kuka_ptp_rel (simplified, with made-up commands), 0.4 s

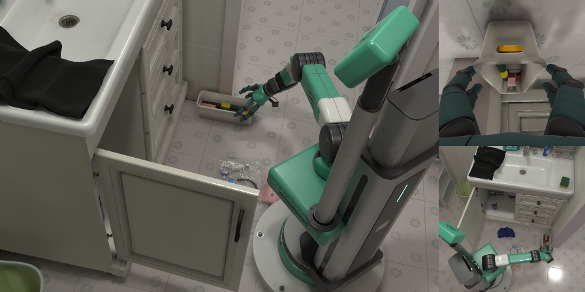R joints 26 94 55 -109 -40 -42, 683 -136 92, 45 46 -77, -71 70 0, 119, tips 19 -68 147, 18 67 147, -18 67 147, -18 -66 147. Torso joints 305. Camera -491 870 1761, 49 -38 -79, -55 -83 6

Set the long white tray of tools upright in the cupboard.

PTP_REL {A1 -1.02, A2 7.17, A3 -11.68, A4 -4.32, A5 -1.14, A6 6.82}
GRIP(108.2)
SET_thumb({thumb_x 0.0, thumb_y 3.8, thumb_z 0.0})
SET_index({index_x 0.0, index_y -5.1, index_z 0.1})
SET_middle({middle_x 0.0, middle_y -3.7, middle_z 0.1})
SET_ring({ring_x 0.0, ring_y 6.2, ring_z 0.1})
